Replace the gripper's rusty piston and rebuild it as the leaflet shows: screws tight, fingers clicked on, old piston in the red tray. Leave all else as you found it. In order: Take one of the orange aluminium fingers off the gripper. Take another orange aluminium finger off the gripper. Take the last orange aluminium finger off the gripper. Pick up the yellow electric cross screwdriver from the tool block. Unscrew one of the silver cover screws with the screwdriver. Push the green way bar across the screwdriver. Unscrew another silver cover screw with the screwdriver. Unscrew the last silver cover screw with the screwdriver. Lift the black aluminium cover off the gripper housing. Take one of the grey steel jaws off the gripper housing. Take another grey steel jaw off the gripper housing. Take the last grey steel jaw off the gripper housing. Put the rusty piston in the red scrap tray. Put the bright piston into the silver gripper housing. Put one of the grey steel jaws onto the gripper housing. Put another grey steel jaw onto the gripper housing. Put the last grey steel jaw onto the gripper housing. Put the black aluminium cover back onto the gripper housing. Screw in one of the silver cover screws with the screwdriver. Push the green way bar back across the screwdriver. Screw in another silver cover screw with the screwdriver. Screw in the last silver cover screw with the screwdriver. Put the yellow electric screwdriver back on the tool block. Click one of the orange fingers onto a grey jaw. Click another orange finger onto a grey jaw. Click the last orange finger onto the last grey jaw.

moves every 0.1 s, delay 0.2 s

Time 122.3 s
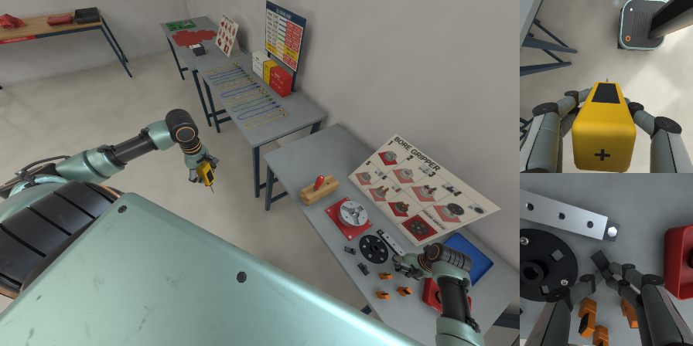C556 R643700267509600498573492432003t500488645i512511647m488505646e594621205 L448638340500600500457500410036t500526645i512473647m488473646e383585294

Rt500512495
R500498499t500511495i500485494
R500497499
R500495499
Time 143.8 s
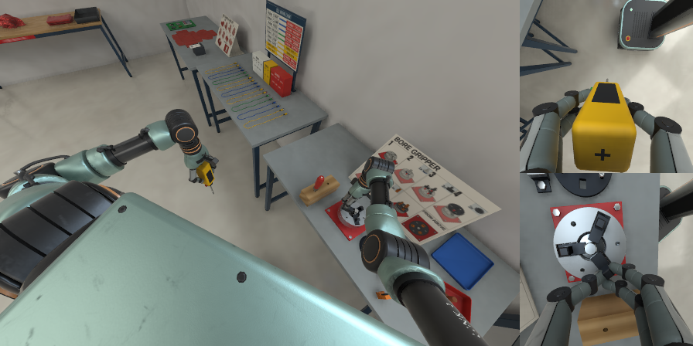C556 R599682329494599487410489458000t500491644i512512647m488500643e574608264 L448638340500600500457500410036t500526645i512473647m488473646e383585294

R503500496501499503500
R503500497
R501501498500500501500
R500502498
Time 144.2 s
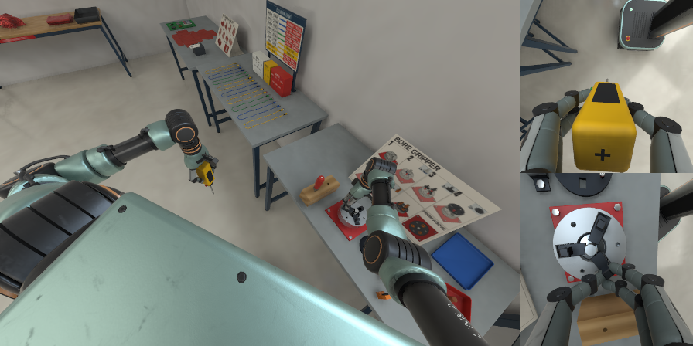C556 R600682328491599487411487457000t500491645i512511647m488500643e575608263 L448638340500600500457500410036t500526645i512473647m488473646e383585294

R500504498
R500504498
R500504498
R501504499
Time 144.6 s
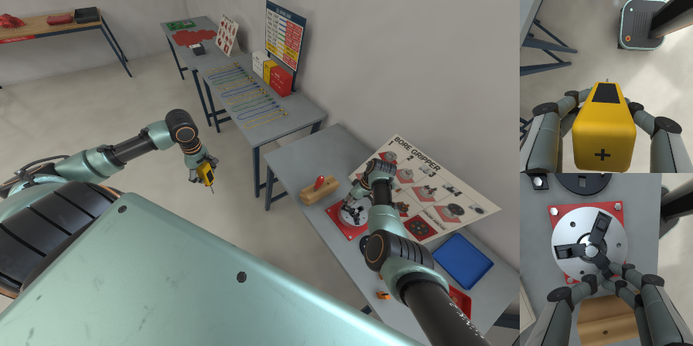C556 R600684328491599487411486457000t500490645i512511647m488500643e576607264 L448638340500600500457500410036t500526645i512473647m488473646e383585294

R501504498
R500504498
hold
hold
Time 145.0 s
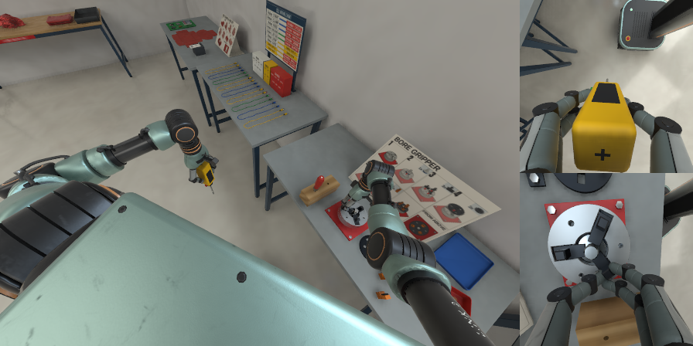C556 R600686328491599487411486457000t500491645i512511647m488500643e576606265 L448638340500600500457500410036t500526645i512473647m488473646e383585294

hold
Rt500508496i500486494
R501499498t500503499i500495498m500499500
Rt500499500i500501500m500501500
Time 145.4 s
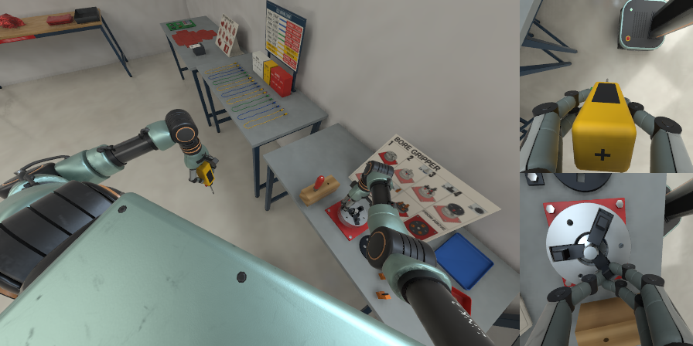C556 R600687328491599487411486457000t500491645i512511647m488500643e577606265 L449638340500600500457500410036t500526645i512473647m488473646e383585294

R501497498t500498500i500502500m500502500
R500488498t500497500i500502500m500504500
R500481498t500496500i500503499m500505500
R502482495500503500500t500489500i500510499m500516502
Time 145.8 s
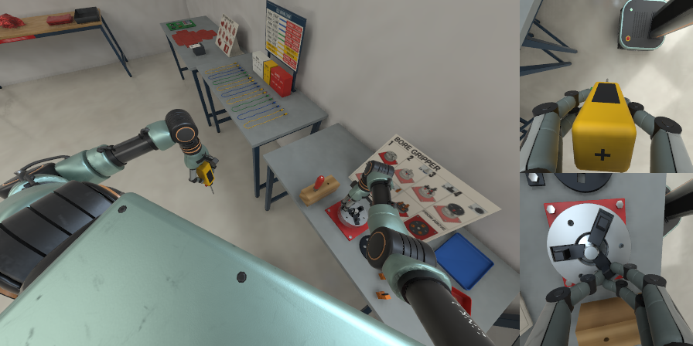C556 R600685328491599487411486457003t500488645i512514648m488502643e576607264 L448638340500600500457500410036t500526645i512473647m488473646e383585294

R504487490500508499500t500486500i500513499m500521503
R510489482501518498500i500510500m500518503
R516491473501529497500t500493500i500505500m500511501
R522495464502538496500m500506501
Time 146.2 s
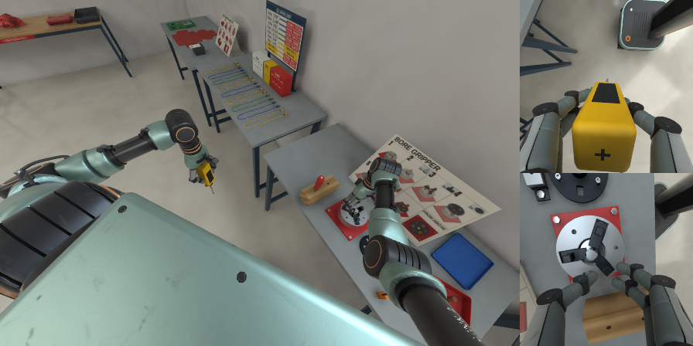C556 R602678325491599489405488470030t500475645i512525647m488521646e575612258 L449639340500600500457500410036t500526645i512473647m488473646e383585294

R524499460502542495500
R524504459502544496500
R524510460502544497500
R524518460502544498500
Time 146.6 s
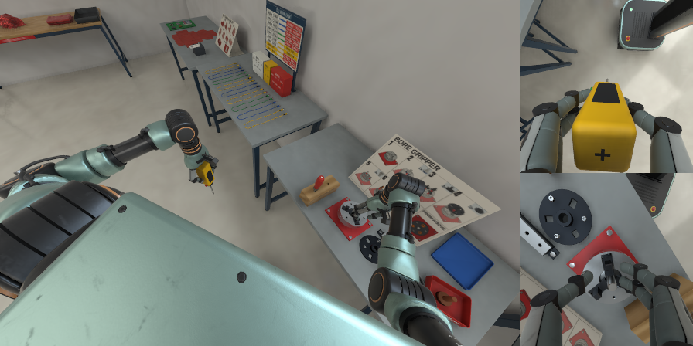C556 R612678309494600497405495531037t500472645i512527647m488526647e579622240 L448638340500600500456500410036t500526645i512473647m488473646e383585294

R523525461503543499500
R521527465503539500500
R520528467503536500500
R515522475503528500500
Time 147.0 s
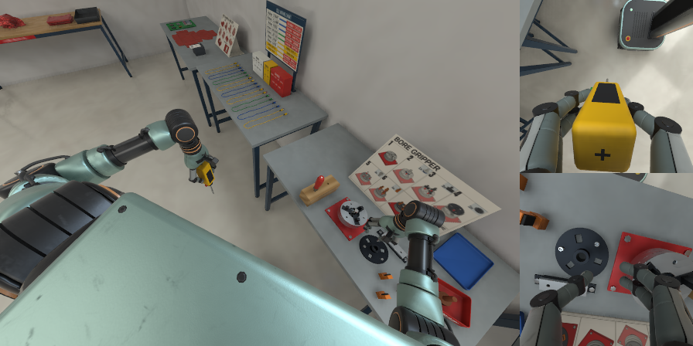C556 R622688293496600504441495581037t500472645i512527647m488526647e585625222 L448638340500600500457500410036t500526645i512473647m488473646e383585294

R509514483502518500500
R504506492501509500500
hold
R500499499
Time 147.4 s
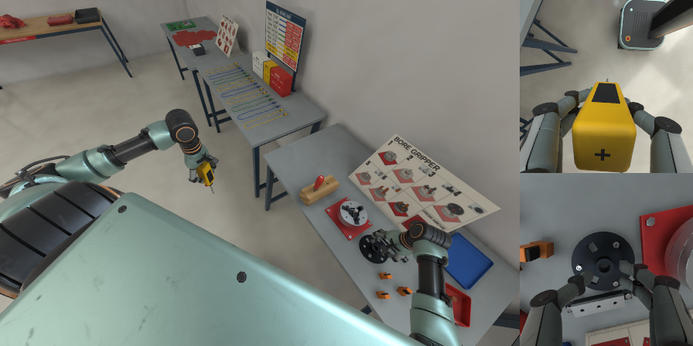C556 R626695286498600508468492594037t500472645i512527647m488526647e587625214 L448638340500600500456500410036t500526645i512473647m488473646e383585294

hold
R500500498
R500508498500499500500
R500515499
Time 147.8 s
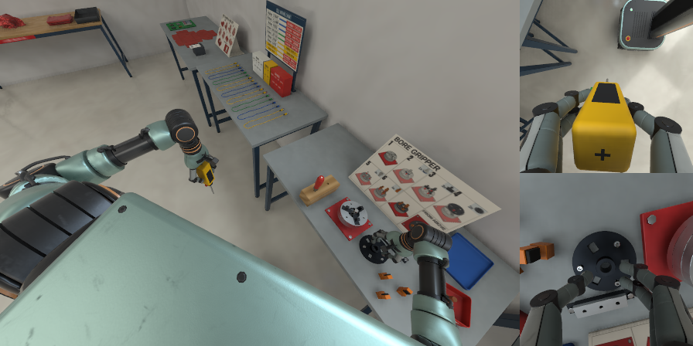C556 R626695286498600508468492594037t500472645i512527647m488526647e587625214 L448638340500600500457500410036t500526645i512473647m488473646e383585294

R500516500
R500513499
R500507499
hold
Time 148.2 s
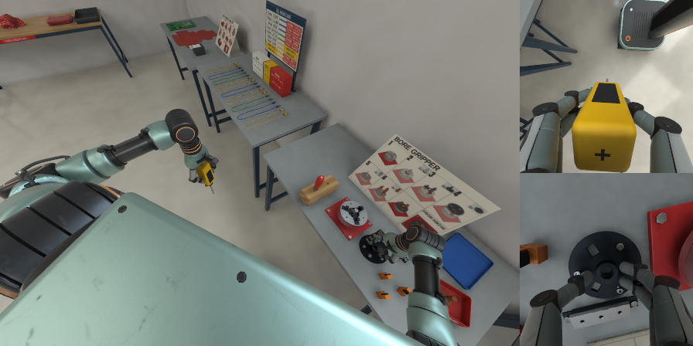C556 R626702286498600507467492594037t500472645i512527647m488526647e586625216 L448638340500600500457500410036t500526645i512473647m488473646e383585294

R500500499
hold
Rt500503501i500496500m500495500
Rt500504501i500495500
Rt500504500i500495500m500494500
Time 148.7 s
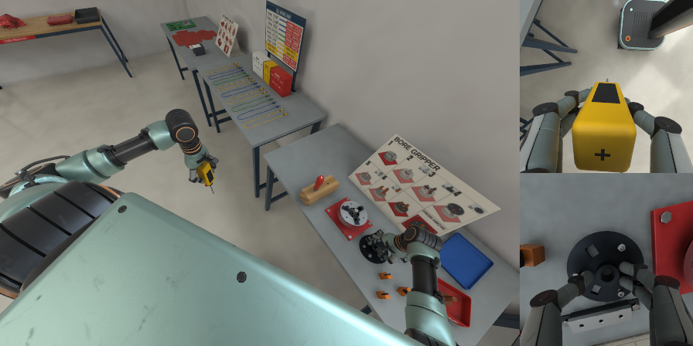C556 R627702286498600507467492594036t500473645i512526647m488526647e586625216 L448638340500600500456500410036t500526645i512473647m488473646e383585294

Rt500506500i500495500m500494500
Rt500506500i500499500m500499500
Rt500505499i500496499m500496499
Rt500514494i500489496m500488495
Rt500522490i500481493m500481493
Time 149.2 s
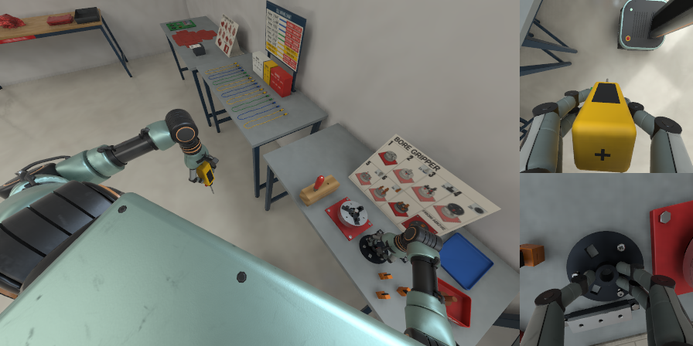C556 R627702286498600507467493594028t500477646i512522647m488522647e586625216 L448638340500600500457500410036t500526645i512473647m488473646e384585294

R500499499t500524489i500479492m500479492
R500495499t500524489
R500491499
R499487501500502500500
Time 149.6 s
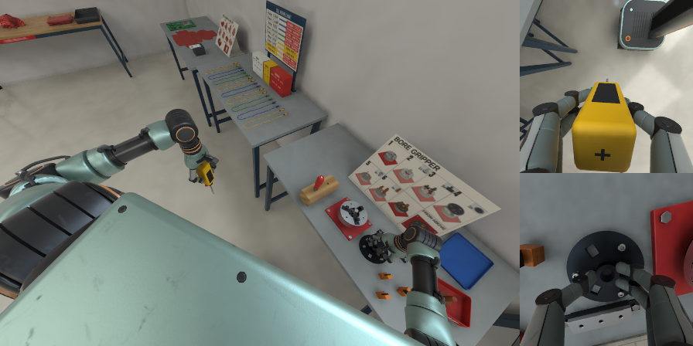C556 R626702286498600507467492594025t500479645i512521646m488520646e586625216 L448638340500600500457500410036t500526645i512473647m488473646e383585294

R497483504500506500500
R495473509500511500500
R492464514499517500500
R489460519499523500500
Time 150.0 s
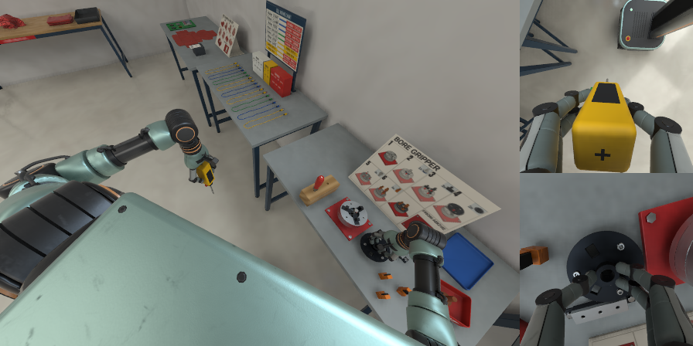C556 R625694288498600507476492597025t500479645i512521646m488520646e586625216 L448638340500600500457500410036t500526645i512473647m488473646e383585294

R486460524500527500500
R484467528500532500500
R483477531499536501500
R481486534500540501500
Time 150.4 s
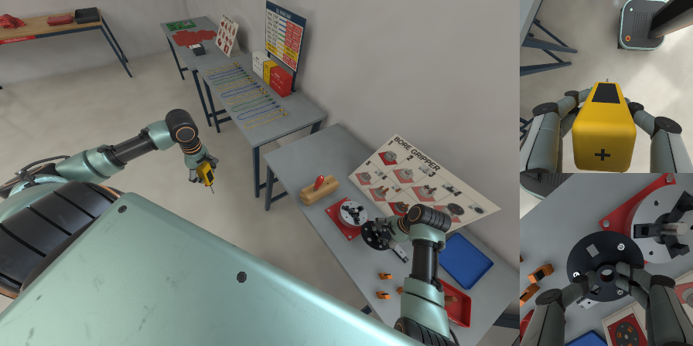C556 R620679299502600507516493598024t500479645i512521646m488520646e582626224 L448638340500600500457500410036t500526645i512473647m488473646e383585294

R480492536500542500500
R481495534500539499500
R483496531501536499500
R487498522502527499500
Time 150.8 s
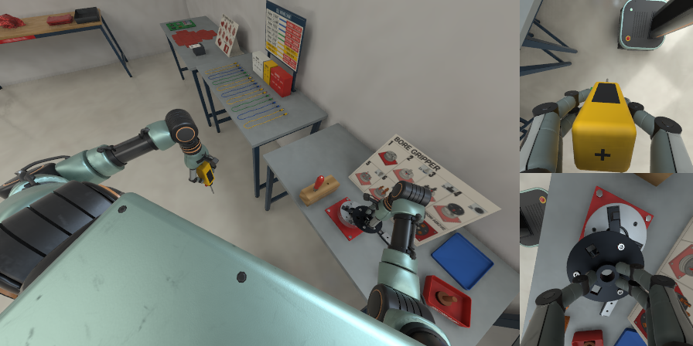C556 R611675314505600504569494572024t500479645i512521646m488520646e574623240 L448638340500600500457500410036t500526645i512473647m488473646e383585294

R492499513501518499500
R497504505501509500500
R500508500
R501507498
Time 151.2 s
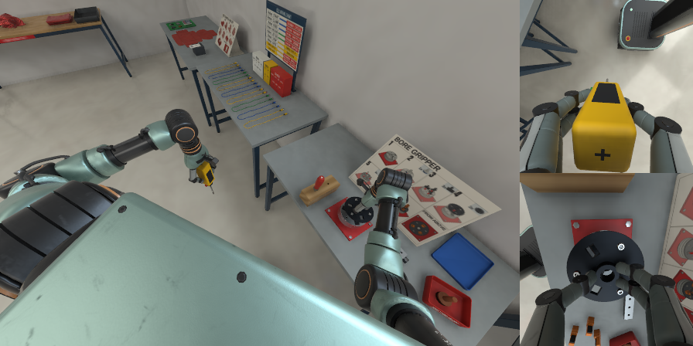C556 R607675322507600504587492548024t500479645i512521646m488520646e570621247 L449638340500600500457500410036t500526645i512473647m488473646e383585294

hold
hold
hold
hold
R500499497500499500500
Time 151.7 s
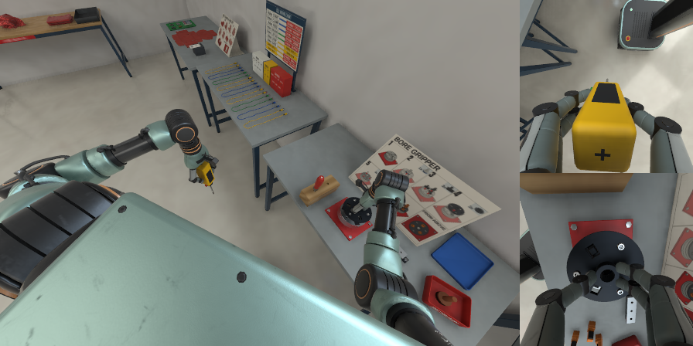C556 R607677322507600504587492548024t500479645i512521646m488520646e570621247 L448638340500600500457500410036t500526645i512473647m488473646e383585294

R501501497499498500500
R501503498
R501504499
R500504499
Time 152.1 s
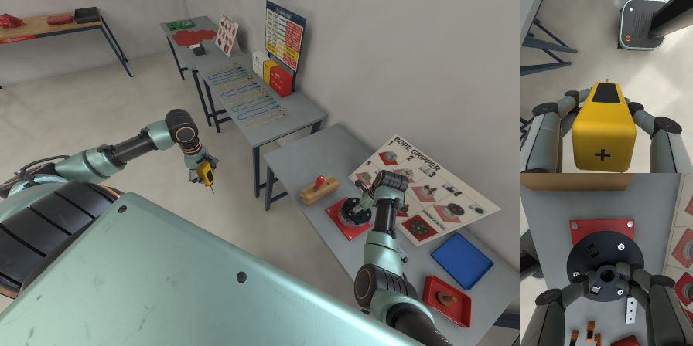C556 R607679321507600503586493550024t500479645i512521646m488520646e570621247 L448638340500600500457500410036t500526645i512473647m488473646e383585294

R500504498
R500504498
R501504498
R501504498
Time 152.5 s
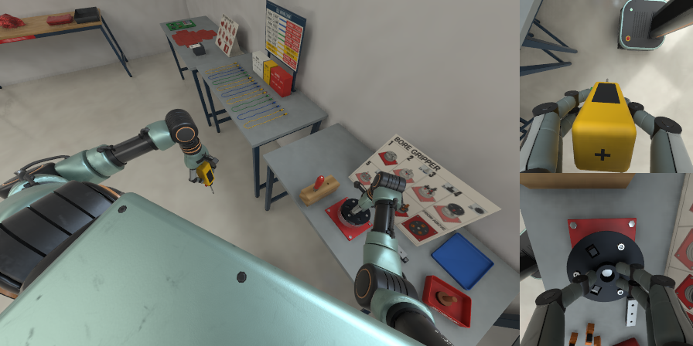C556 R607681321507600503586493550024t500479645i512521646m488520646e570621247 L448638340500600500457500410036t500526645i512473647m488473646e383585294

R500504499
R500504499
R500504499
R501504498
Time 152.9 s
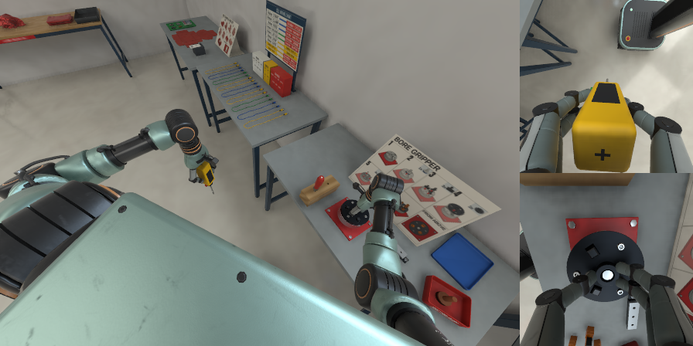C556 R607684322507600503586493550024t500479645i512521646m488520646e570621247 L448638340500600500457500410036t500526645i512473647m488473646e383585294

R501504498
hold
hold
hold
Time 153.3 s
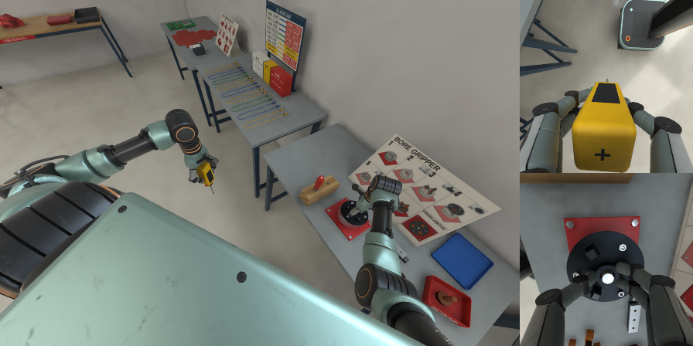C556 R608685322507600503586493550024t500479645i512521646m488520646e571621247 L448638340500600500457500410036t500526645i512473647m488473646e383585294

Rt500517493i500485495m500486495 L501498497
R500499499t500505499i500496499m500496499 L502498496
Rt500499500i500501500m500501500 L502498495
R500497498t500498500i500502500m500502500 L502498495
R500489498t500497500i500503500m500503500 L502498496
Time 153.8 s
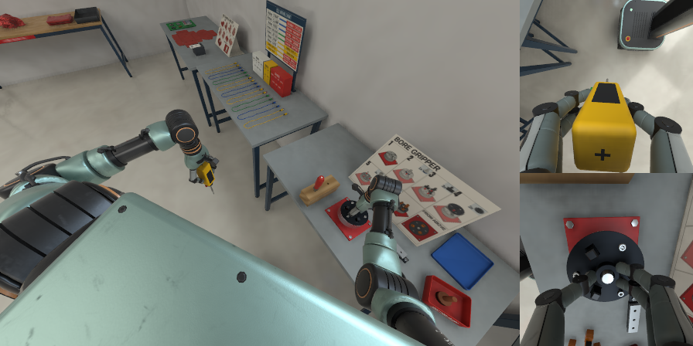C556 R608685322507600503586493550026t500478645i512522646m488521647e571621247 L449639339500600500457500410036t500526645i512473647m488473646e384586294

R500481498t500497500i500503500m500503500
R500481494500499500500m500503500 L500497498
R501485488500497500500m500503500
R502485476500494500500t500499500i500501500
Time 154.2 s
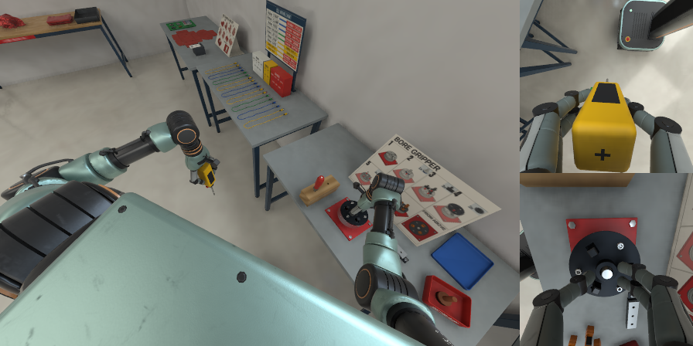C556 R607680321507600503586493550033t500474645i512525647m488524647e570621246 L450639339500600500457500410036t500526645i512473647m488473646e384587293

R503482465499492501500 Lt500477492i500523492m500522492
R504481455499490501500t500499500
R504482450499488501500
R503482449498487502500
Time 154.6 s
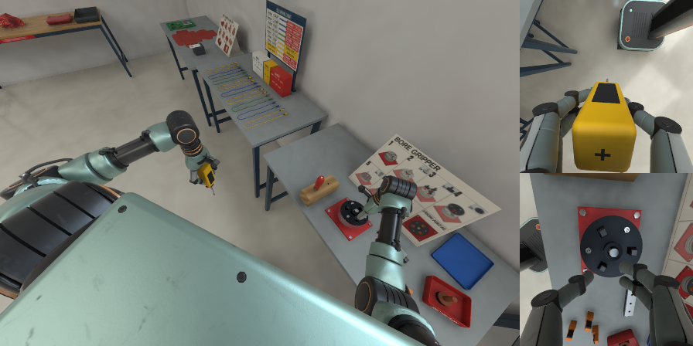C556 R608673310506600503581493558036t500473645i512526647m488526647e571626234 L450639338500600500457500410036t500527645i512474647m488474646e384587293

R503482448498487502500
R504482448498487502500
R504483448498487502500
R504482448498487502500
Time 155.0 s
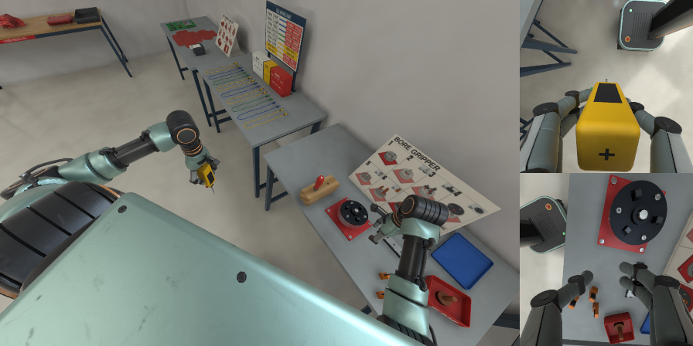C556 R609665288504600503568495573037t500473645i512526647m488526647e579628213 L449638339500600500457500410036t500527645i512474646m488474646e384587294

R504482448499487502500 Lt500475491i500521493m500520493
R503485456499489502500
R503487462499491501500 L500498498
R503489469499493501500
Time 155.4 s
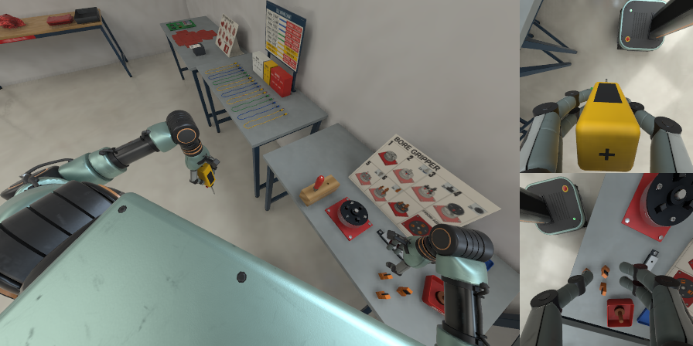C556 R610658267502600501553498585037t500473645i512526647m488526647e597616187 L449638339500600500457500410036t500527645i512474646m488474646e384587294

R501491475499494502500
R500494483499496502500
R500496492
R500498497
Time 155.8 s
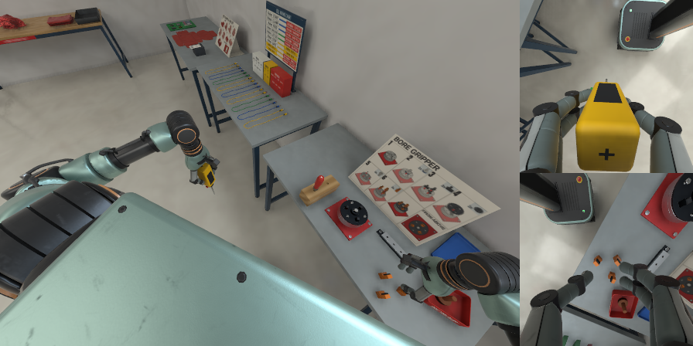C556 R611654255501600500543500590037t500473645i512526647m488526647e613594175 L449638339500600500456500410036t500527645i512474646m488474646e384587294

hold
hold
B500500499
B499498493
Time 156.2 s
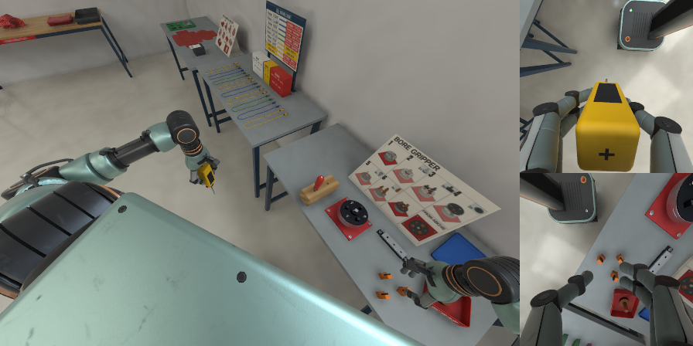C556 R611653254500600500543500590037t500473645i512526647m488526647e614592174 L449638339500600500457500410036t500527645i512474646m488474646e384587294

B499495484
B498493474
B497491466
B496488457
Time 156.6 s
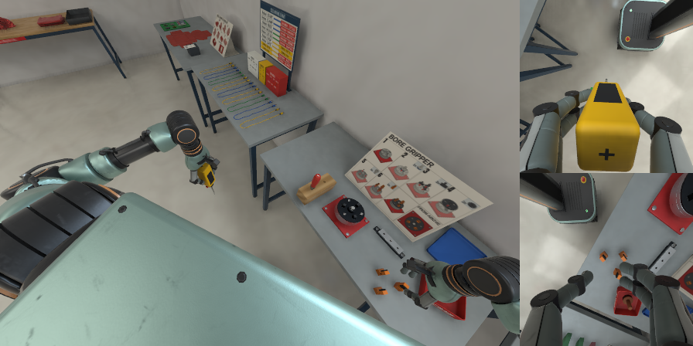C556 R611653253500600500543500590037t500473645i512526647m488526647e615592174 L450639339501600500457500410036t500527645i512474646m488474646e385587293

B495486449
B495484441
B494483436
B493481429
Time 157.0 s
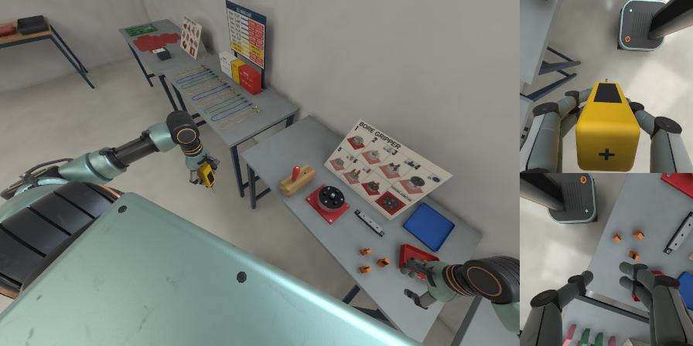C556 R611653254500600500543500590037t500473645i512526647m488526647e615592174 L449639339500600500457500410036t500527645i512474646m488474646e384587294

B493480425
B493480424
B492479421
B492479420
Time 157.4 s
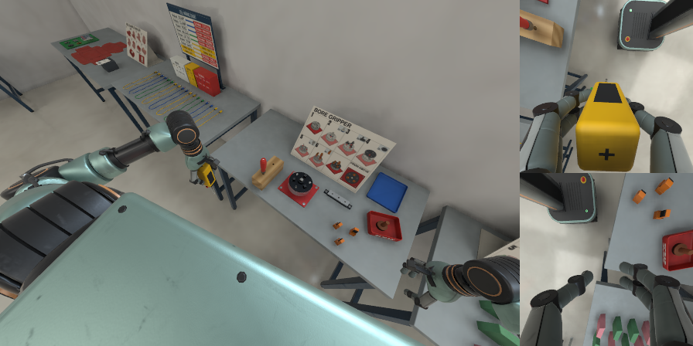C556 R611653254500600500543500590037t500473645i512526647m488526647e614592174 L449638339500600500457500410036t500527645i512474646m488474646e384587294

B492479421
B492478419
B493479423
B493480426
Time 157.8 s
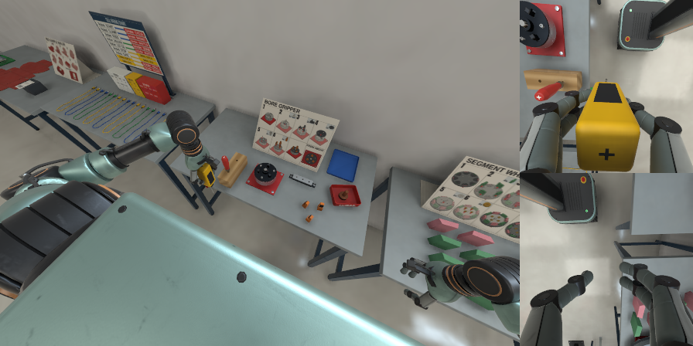C556 R611653254500600500543500590037t500473645i512526647m488526647e614592174 L449638339500600500457500410036t500527645i512474646m488474646e384587294

B493482431
B494484437
B495485442
B496487450
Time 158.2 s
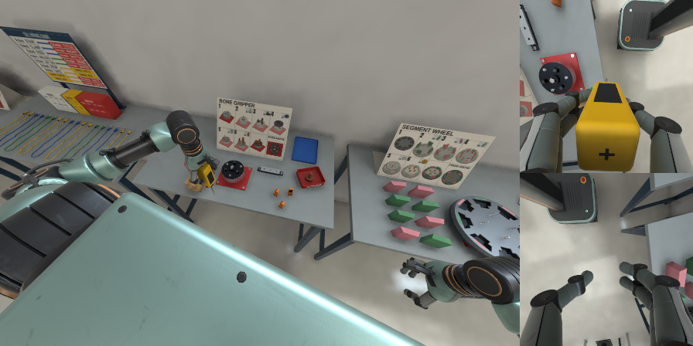C556 R611653254500600500543500590037t500473645i512526647m488526647e614592174 L449638339500600500457500410036t500527645i512474646m488474646e383587294

B496488457
B497491467
B498493476
B499496485
